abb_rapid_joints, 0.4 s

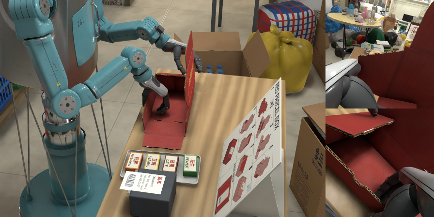R joints 19 13 -45 111 3 -92 41, 383 -62 21, -22 -1 -98, 97 10 -22, 30, tips 15 24 124, 21 69 125, 5 70 125. L joints 4 10 -23 117 -8 -59 90, 490 102 100, 45 -64 -62, -76 -64 12, 57, tips 17 -16 125, 21 -85 129, 4 -91 126. Torso joints 327. Base. Camera 711 -1530 1020, -16 82 -55, 98 19 0
T_ROB_R: MoveAbsJ [19.2,12.8,-44.7,111.5,3.0,-92.2,41.3], vmax, fine, tool0;
T_ROB_R: g_MoveTo 30.3;
T_ROB_R: Set_thumb [14.8,24.1,124.4];
T_ROB_R: Set_index [21.1,68.9,124.7];
T_ROB_R: Set_middle [4.8,69.9,125.0];
T_ROB_L: MoveAbsJ [4.2,10.1,-22.7,117.5,-8.2,-58.5,89.6], vmax, fine, tool0;
T_ROB_L: g_MoveTo 56.6;
T_ROB_L: Set_thumb [16.8,-16.0,125.2];
T_ROB_L: Set_index [20.6,-84.6,129.0];
T_ROB_L: Set_middle [4.1,-90.6,125.6];
Set_torso [327.4];
Set_base [0.0,0.0,0.0];

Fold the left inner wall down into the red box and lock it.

T_ROB_R: MoveAbsJ [19.1,12.6,-44.8,109.8,3.6,-91.8,41.1], vmax, fine, tool0;
T_ROB_R: g_MoveTo 40.8;
T_ROB_R: Set_thumb [14.8,23.1,124.4];
T_ROB_R: Set_index [22.1,84.9,126.8];
T_ROB_R: Set_middle [3.8,73.0,126.1];
T_ROB_L: MoveAbsJ [7.4,5.2,-30.2,115.5,-23.9,-75.4,101.3], vmax, fine, tool0;
T_ROB_L: g_MoveTo 65.7;
T_ROB_L: Set_thumb [15.3,-7.5,124.8];
T_ROB_L: Set_index [21.6,-86.6,125.3];
T_ROB_L: Set_middle [4.1,-86.3,124.8];
Set_torso [326.5];
Set_base [0.0,-0.1,0.0];
